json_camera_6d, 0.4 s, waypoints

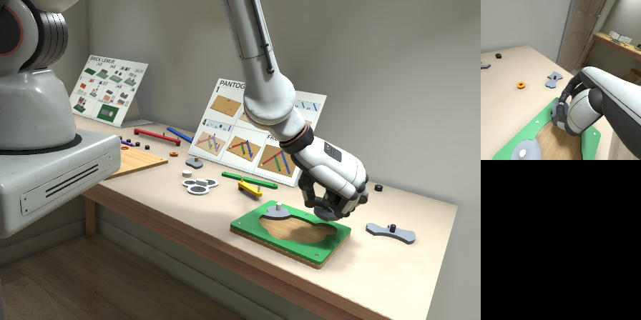R 192 108 759, 3 80 59, 97 12 -21, 0, tips 25 52 154, 26 80 156, 9 64 89, -14 60 80, -31 60 72. Base. Camera 369, 9 -95 -30
{"arm": {"position": [0.192, 0.108, 0.759], "rotation": [0.238, -0.584, 0.776, 0.971, 0.116, -0.210], "gripper": 0.000, "thumb": [0.025, 0.052, 0.154], "index": [0.026, 0.080, 0.156], "middle": [0.009, 0.064, 0.089], "ring": [-0.014, 0.060, 0.080], "little": [-0.031, 0.060, 0.072]}, "base": [0.000, 0.000, 0.000]}

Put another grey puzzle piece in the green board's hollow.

{"arm": {"position": [0.190, 0.127, 0.761], "rotation": [0.245, -0.574, 0.781, 0.969, 0.114, -0.220], "gripper": 0.000, "thumb": [0.025, 0.056, 0.152], "index": [0.027, 0.075, 0.154], "middle": [0.009, 0.064, 0.089], "ring": [-0.014, 0.061, 0.080], "little": [-0.031, 0.060, 0.072]}, "base": [0.000, 0.000, 0.000]}
